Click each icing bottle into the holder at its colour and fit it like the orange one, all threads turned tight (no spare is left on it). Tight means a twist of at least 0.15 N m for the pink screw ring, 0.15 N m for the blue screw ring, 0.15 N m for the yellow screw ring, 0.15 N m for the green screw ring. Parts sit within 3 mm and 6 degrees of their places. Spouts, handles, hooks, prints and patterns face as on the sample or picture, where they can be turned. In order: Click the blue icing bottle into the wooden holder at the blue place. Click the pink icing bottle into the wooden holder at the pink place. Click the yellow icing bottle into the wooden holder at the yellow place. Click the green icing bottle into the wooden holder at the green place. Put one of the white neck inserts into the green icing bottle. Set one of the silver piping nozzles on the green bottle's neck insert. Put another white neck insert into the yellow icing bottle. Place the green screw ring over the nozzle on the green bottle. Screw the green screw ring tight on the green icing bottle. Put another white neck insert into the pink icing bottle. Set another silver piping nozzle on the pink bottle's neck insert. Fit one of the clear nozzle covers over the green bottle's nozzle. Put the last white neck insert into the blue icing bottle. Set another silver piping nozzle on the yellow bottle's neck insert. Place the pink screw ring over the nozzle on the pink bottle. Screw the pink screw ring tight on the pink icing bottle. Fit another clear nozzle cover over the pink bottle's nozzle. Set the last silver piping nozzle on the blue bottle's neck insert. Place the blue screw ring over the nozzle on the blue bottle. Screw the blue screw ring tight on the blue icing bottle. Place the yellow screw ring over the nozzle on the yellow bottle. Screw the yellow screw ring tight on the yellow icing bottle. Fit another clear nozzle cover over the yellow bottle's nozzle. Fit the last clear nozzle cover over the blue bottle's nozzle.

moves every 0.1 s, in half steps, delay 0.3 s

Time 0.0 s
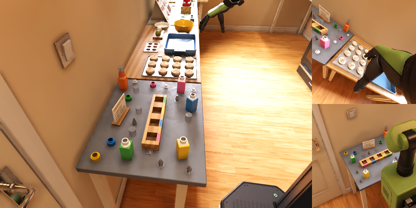C541 R572604521500600500401500517096t515488623i521606624m504606625r487607622e633512476

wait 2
Ri501500500r500489501
Ri502500500m501500500r500458494
Rm502500500r502437467
Rm502500500r503452448
Ri501500500r502481459
Rr501497481
Rr500499493
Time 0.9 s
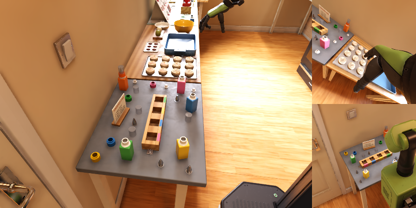C541 R572604521500600500401500517096t515488623i523605624m505606625r489548600e633512476

Rr500500495
B500500505
B500500518
R498500499 B500500536
R495498497 B500500552
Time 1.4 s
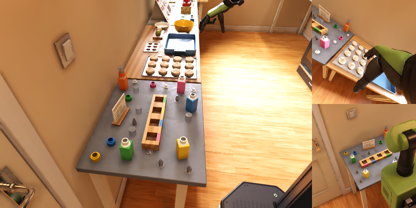C541 R572604521500600500401500517096t515488623i524605624m506606625r490540566e633512476

R493498497 B500500562
R495500496 B500500566
R499500497 B500500566
B500500560
B500500549
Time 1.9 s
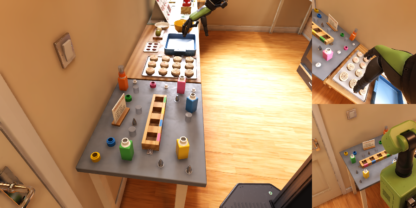C541 R539604504500600500400500498096t515488623i524605624m506606625r490540566e608512471

B500500534
R504500502 B500500517
hold
R505500504
hold
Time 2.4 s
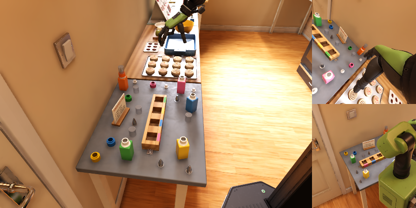C541 R515604484500600500402500482096t515488623i524605624m506606625r490540566e588512463

hold
hold
R500506491498504504500t500502501i500497501m500498500
R500514482495510511500t500510501i500487501m500490500
R498524468494518517500t500511501i500486501m500488500
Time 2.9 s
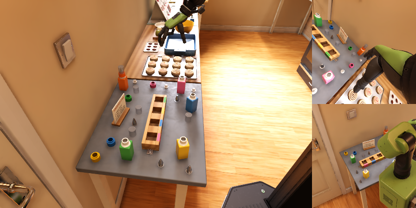C541 R516604485500600500402500482096t515488623i524605624m506606625r490540566e589512463

R498534454495524520500t500513501i500490500m500488500
R495536446499526520500t500507501i500499500m500497500
R496532445505528518500t501523499i499491500m500490499r500500498
R500524449508528515500t500504500i500498500m500497500r500500499
R505516453510528511500t501519498i500488500m500488499r500500498
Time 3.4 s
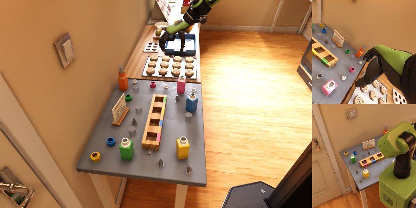C541 R515611476486599498401486499074t515503625i524591626m506592625r490540566e599520466

R510508456509530509500t499490500i501503500m500502501r500500501
R516504457507532508500
R521500457505534507500
R525498457504536506500
R525496457499536506500m500500499
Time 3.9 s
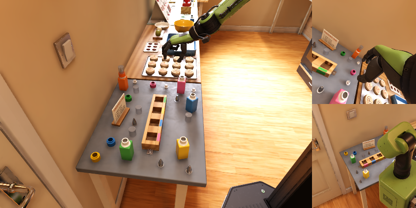C541 R516615464477597511406475525063t515509625i524587626m506588626r490540566e608531467

R525496457496536505500
R525496457492536503500
R524496459490536502500
R522498459489536499500
R522498459488536497500
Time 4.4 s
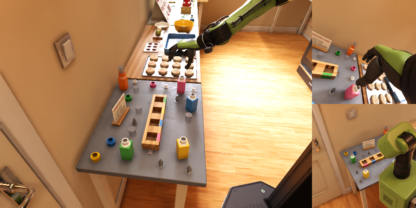C541 R523614452477596517421472555070t515504625i524589626m506589625r490540566e616550462

R522500459487534496500
R522502459486534493500
R521502457486532489500
R520502454486530487500
R521506452485528484500
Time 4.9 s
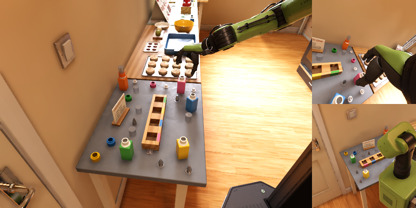C541 R529614441484598512443481580070t515504625i524589626m506589625r490540566e617570450

R523510453485524484500
R517514466488512488500
R509516482495502493500
R503512495
hold
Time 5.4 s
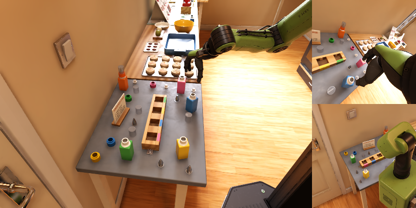C541 R535616429498600502461498592070t515504625i524589626m506589625r490540566e612582437

hold
hold
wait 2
R500510500e500510500
R500526500e500526500
R501542498e501540498
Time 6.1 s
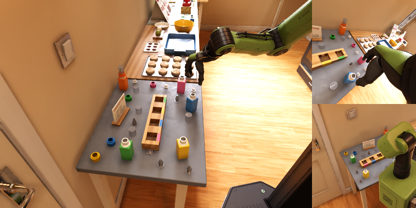C541 R535618428500600500461500592070t515504625i524589626m506589625r490540566e612584435

R501550498e501546498
R501554498e502548496
R500552500e501546498
R499542497e498544499
R499526497e496538500
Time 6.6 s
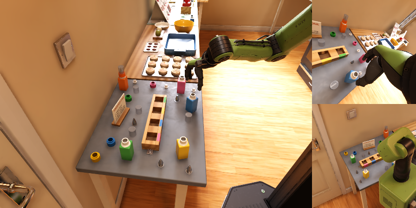C541 R535626428500600500460500592070t515504625i524589626m506589625r490540566e613592435

Re496518500
hold
hold
R502502501
hold
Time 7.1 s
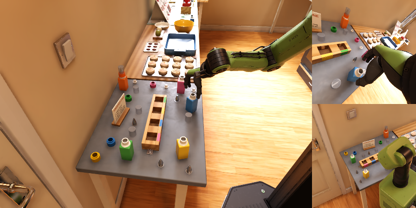C541 R535635428500600500460500592070t515504625i524589626m506589625r490540566e612602435

R500504500500498500500t500503500i500497500m500495501
R502514501501494498500
R504526502501488498500i500497500m500495500
R504538502500480500500t500503500i500496500m500495500
R502542501500476500500m500495500
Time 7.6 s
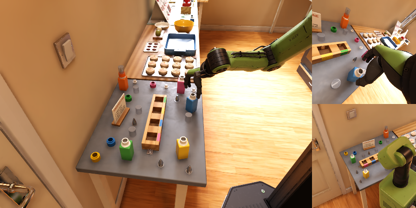C541 R535636428500600500459500591066t515506625i524587626m506586626r490540566e613602435

R500538500500478500500t500503500i500496500m500495500
R500530500499482502500t500503500i500495500m500495500
R500518500499488502500t500503500m500495500
R500508500t500503500i500494500m500495500
Rt500504500i500494500m500494500
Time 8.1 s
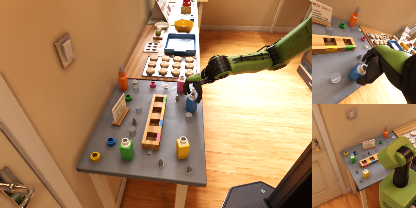C541 R536645428500600500444500583056t515509625i524581626m506578626r490540566e620601436

Rt500504500i500494500m500494500
Rt500505500i500493500m500494500
Rt500505500i500493500m500500499
Rt500501500i500493500
Rt500503499i499497499m500497499
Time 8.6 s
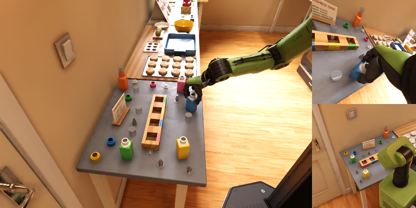C541 R536647428500600500441500581041t515515625i524572626m506570626r490540566e620601436

Rt501517497i498491498m500490498r500500498
Rt503531492i498486495m500485495r500500497
Rt504538488i498482494m499483493r500500497
Rr500500497
Ri497482494m499483493r500500497
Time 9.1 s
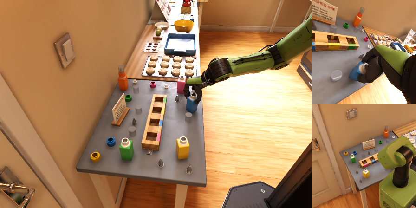C541 R536647428500600500441500581036t515517624i524567626m506568625r490540565e620601436

Rr500500497
R500498500i498481494r500501497
R500488500500506500500
R501474498500514500500t503536488r500501498
R499458497500524500500
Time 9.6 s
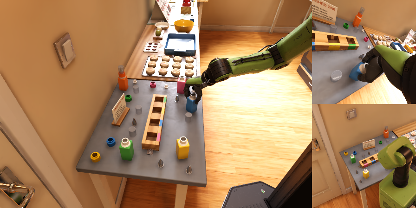C541 R536647428500600500441500581033t515519624i523567625m505567625r490540560e620601437

R498450499500530500500r500501498
R498458499500526500500
R500472500501516498500
hold
R502496501500502500500
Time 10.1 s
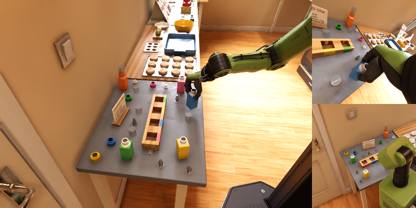C541 R536638428500600500457500590033t515519624i524566626m506567625r490542557e614601435

hold
hold
B500500498
B500500486
B500500467
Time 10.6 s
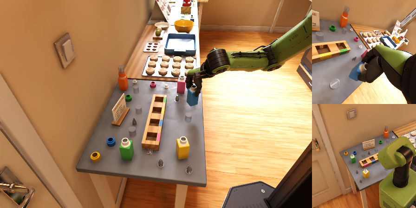C541 R536636428500600500461500592033t515519624i524566626m506567625r490542556e613601435

B500500452
B500500448
B500500454
B500500470
hold
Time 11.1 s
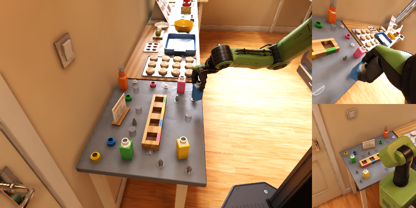C541 R547636441500600500473500596033t515519624i524566626m506567625r490542556e624601438

hold
hold
hold
R500498500
hold
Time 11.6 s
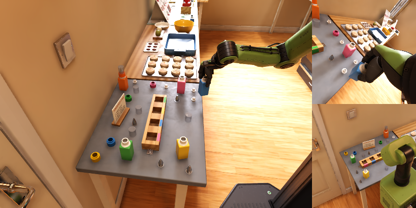C541 R552636446500600500478500598033t515519624i524566626m506567625r490542556e629601439

hold
R494498495500496500500
R484496488497492501500
R467496475496482500500
R453494464494472499500
R443494457493468501500
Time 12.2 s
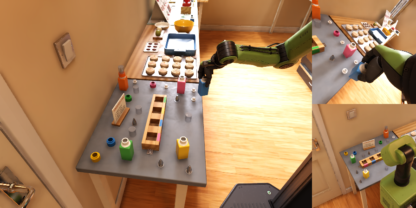C541 R551636446500600500476500597033t515519624i524566626m506567625r490542556e628602439

R440492453495464502500
R438492453495462502500
R438492453497464501500
R437494452497464501500
R436494449498464504500
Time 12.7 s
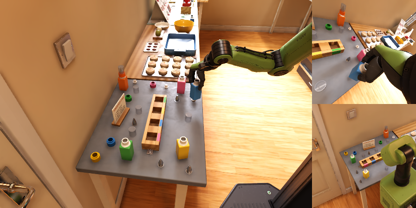C541 R539634437501600495453505588033t515519624i524566626m506567625r490542556e621606432

R435492446498462504500
R433492446501462503500
R432492447501464503500
R429494444501464503500
R429494444503464504500
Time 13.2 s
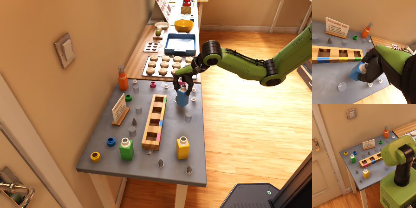C541 R520632422502600494424505564033t515519624i524566626m506567625r490542556e605611417

R428496441505462503500
R428500441505464503500
R433504446505468503500
R449512458505476504500
R469520472503484504500
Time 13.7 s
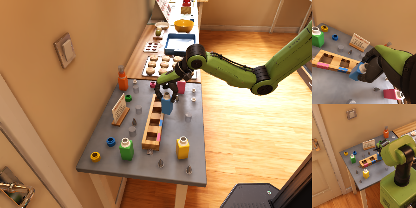C541 R501632407502600497406503534033t515519624i524566626m506567625r490542556e590609403

R488520488
R497510496
R502504501500500500500t502536488m500482492r500501500
hold
hold
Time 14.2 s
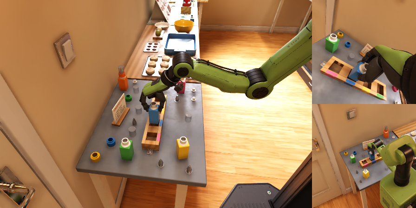C541 R491636400500600500402500519033t515519624i524567626m506567625r490542556e586607398

hold
hold
R500502500
R498506499
R498508499
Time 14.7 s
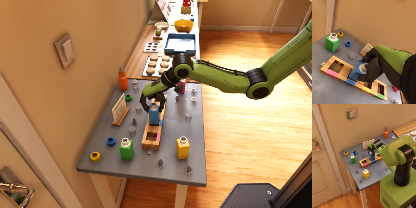C541 R491636400500600500402500519034t514518624i524566626m507567625r490543556e586607398

R501508498
R501510498
R501510498
R500510500t504537488
R500510500
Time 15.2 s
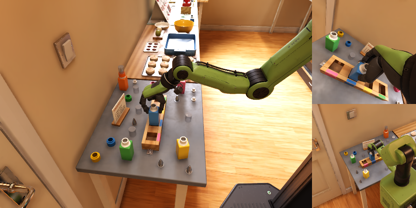C541 R491638400500600500402500519034t514518624i524566626m507567625r490543556e586607398

R500508500
R500508500
R501510498
R501510498
R500510500
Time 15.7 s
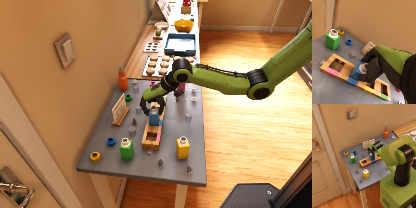C541 R491641400500600500402500518034t514518624i524566626m507567625r490543556e587607398

R500510500t505537488
R502508501
R503508499500498500500
R501508498
R500504500500500500500
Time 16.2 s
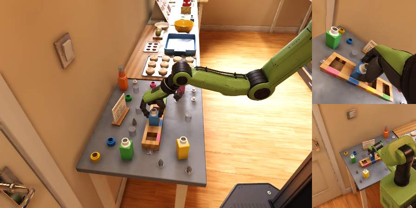C541 R491644400500600500402500518034t515518624i524566626m507567625r490543556e587608397

R500502500
hold
hold
R500504500
R500508500
R500512500
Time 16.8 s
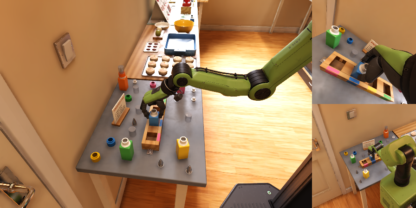C541 R491645400500600500402500518034t515518624i524566626m507567625r490543556e587608397

R500516500
R500520500
R500524500
R502526501
R502530501m499483494
R502534501
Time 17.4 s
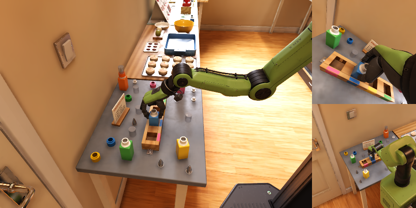C541 R491645400499600500402499518034t515518624i524566626m507566624r490543556e587608397

R504536502
R502538501
hold
R493504501500500500500
hold
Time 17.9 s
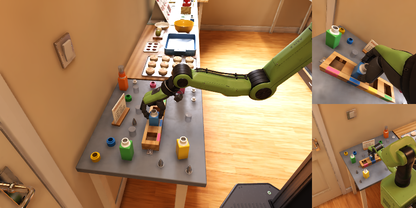C541 R491645400499600500402499518034t514517624i524565625m507566624r490543556e587608397

hold
Rt504540488i497485495m499486494
R496506500500500500500
hold
R496508500t503529494i499489497m499490496
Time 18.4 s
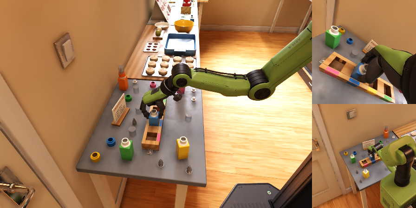C541 R490645400499600500402499518034t514515624i524564625m507564625r490543556e587608397

R497506501t501509499i500497499m500497499
R497504501500500500500t500499500i500501500m500501500
Rt500498500i500502500m501502500
Rt500498500i500504500m500503500
R498502499500500500500t501498500i500506500m500505500
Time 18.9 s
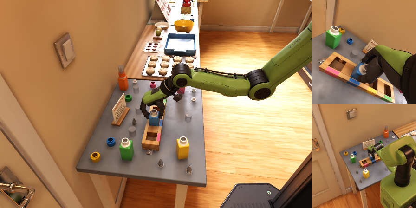C541 R490645400499600500402499518037t514513624i523565625m506565625r490543556e587608397

R500498500t501492499i500516500m500515500r500498504
R500488500t501486499i500521500m500521500r500497506
R500478500t501492500m500516500r500497507
R500460500t500500501r500499505
R500452500500502500500r500500504
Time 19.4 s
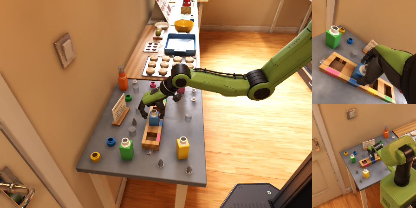C541 R490645400500600500402500518056t515506624i524578626m506577625r490542558e587608397

R500458500t500503500
R500472500t500502500
hold
hold
R500500500
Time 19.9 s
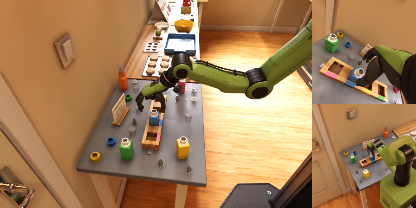C541 R490635400499600500402499519071t515504624i523589625m506589625r490540566e585607398

B500500506
B500500518
B500500531
R497500496 B500500533
B500500521
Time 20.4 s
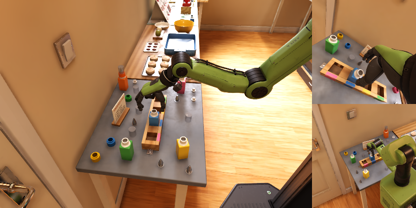C541 R489634397500600500401500517070t515504625i523589625m506589625r490540566e584606397

R502500501
R503500504
hold
hold
hold
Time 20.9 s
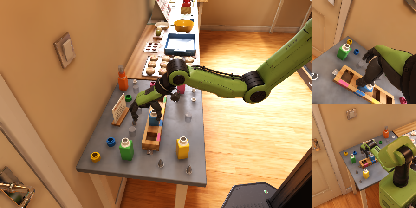C541 R486634386500600500401500510070t515504625i523589625m506589625r490540566e580606392

hold
hold
R505500509500504500500
R510498520499510497500
R521498539497518496500
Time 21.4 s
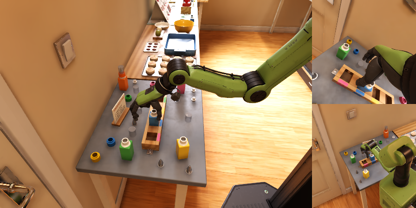C541 R486634387500600500401500511070t515504625i523589625m506589625r490540566e580606392

R529498556497526496500
R534496567496532494500
R537494571496536494500
R537496571498536495500
R536496568498536495500
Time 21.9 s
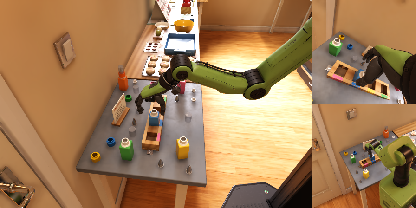C541 R492634398503600497404503529070t515504625i523589625m506589625r490540566e584607400

R534496567498536495500
R535496566499536497500
R534496563499536497500
R532496562500536496500
R531496559500536496500
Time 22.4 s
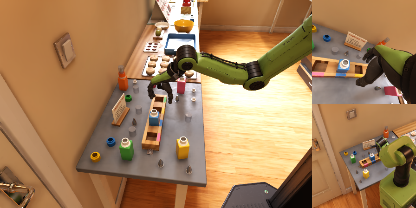C541 R501633416505600494420508559070t515504625i523589625m506589625r490540566e589606413

R530496557501538498500
R530494557501538498500
R529496554501536498500
R528498551503536499500
R528498551504536497500
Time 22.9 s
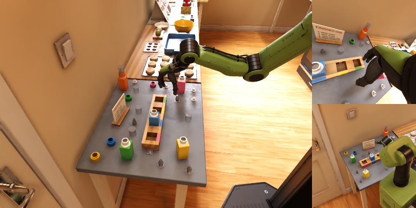C541 R510632431504600492446509583070t515504625i523589625m506589625r490540566e592603423

R528496551504536497500
R527496551504536500500
R529498550504536500500
R528500549504536500500
R528500549504536500500
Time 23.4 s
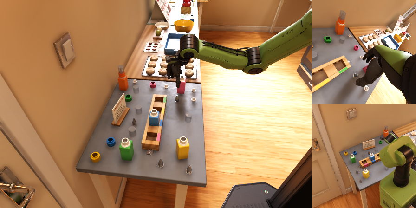C541 R516631444503600493473508596070t515504625i523589625m506589625r490540566e593601429

R528500549506536501500
R528502549506536501500
R528506547506536501500
R524514538504532500500
R517520528502526501500
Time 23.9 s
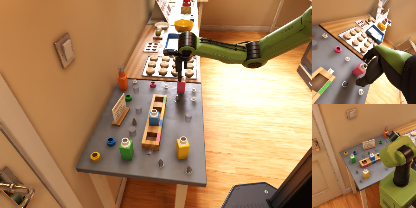C541 R524632458501600498511502599070t515504625i523589625m506589625r490540566e594597435

R508516515502516501500
R505510504500508500500
hold
R500502500
hold
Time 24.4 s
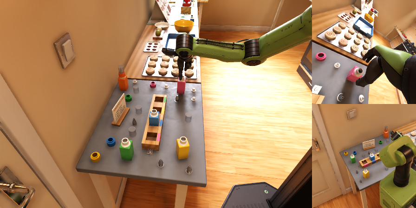C541 R528635465500600500530500595070t515504625i523589625m506589625r490540566e594595436

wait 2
R500510500502494501500t500504500i500495500m500495500
R502524501502486501500
R502536501500478500500t500504500i500495500m500495500
R500542500500472500500t500504500i500495500m500495500
R498540499500474500500t500504500i500495500m500495500
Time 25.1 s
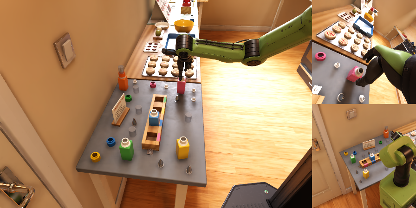C541 R528637465500600500528500596065t515506625i523587625m506586625r490540566e596596436

R498532499500480500500t500504500i500495500m500495500
R500520500500486500500t500504500i500495500m500495500
R501510498t500504500i500495500m500495500
R498504499t500504500i500495500m500496500
Rt500504500i500495500m500496500
